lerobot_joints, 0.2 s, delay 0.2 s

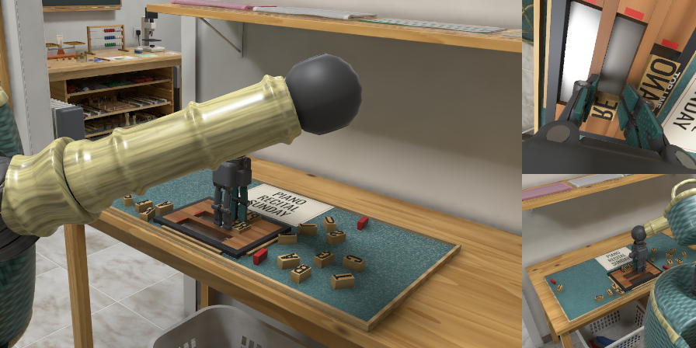R joints 121 42 56 120 -75 -69 -27, 629 -139 47, 0 0 -100, 100 9 0, 41. Torso joints 502. Camera -206 -1054 601, 67 66 -34, 71 -70 4
{"j1.pos": 120.6, "j2.pos": 42.1, "j3.pos": 56.5, "j4.pos": 119.7, "j5.pos": -75.2, "j6.pos": -69.2, "j7.pos": -27.0, "grip.pos": 37, "t1.pos": 501.8}

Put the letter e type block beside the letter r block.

{"j1.pos": 120.6, "j2.pos": 42.0, "j3.pos": 56.5, "j4.pos": 119.7, "j5.pos": -75.2, "j6.pos": -69.2, "j7.pos": -27.0, "grip.pos": 50, "t1.pos": 501.8}
